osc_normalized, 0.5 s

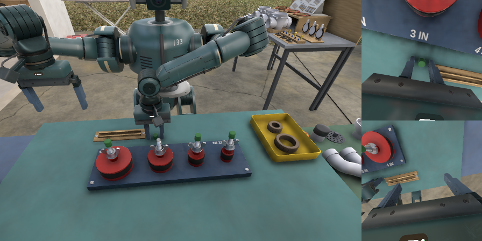R 387 -290 171, 0 0 -100, -1 -100 0, 110. L 372 -43 14, 0 0 -100, 0 -100 0, 35. Base. Camera 837 -4 473, -76 8 -65, 10 99 1

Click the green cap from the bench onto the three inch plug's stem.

[0.000, 0.000, 0.000, 0.000, 0.000, 0.000, -1.00, -0.003, -0.001, -0.003, 0.000, 0.000, 0.000, 1.00, 0.000, 0.000, 0.000]
